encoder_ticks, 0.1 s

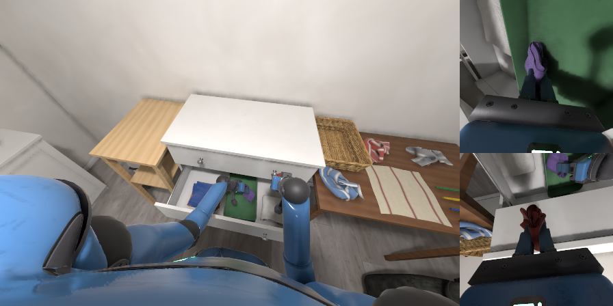R joints -19 -3 140 -11 -104 13, 455 -133 362, 57 0 -82, 0 100 0, 16. L joints -13 11 64 39 -56 -6, 522 -7 60, 23 -59 -77, 11 81 -58, 12. Torso joints 602. Base. Head 11 52. Camera 104 15 959, 61 12 -78, 20 -98 0
1835,2013,3641,1923,870,2197,16,1899,2171,2772,2490,1406,1983,12,602,0,0,2048,2178,2635

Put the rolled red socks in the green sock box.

1836,2013,3642,1924,871,2196,9,1915,2194,2702,2536,1430,1916,7,602,0,0,2048,2179,2635
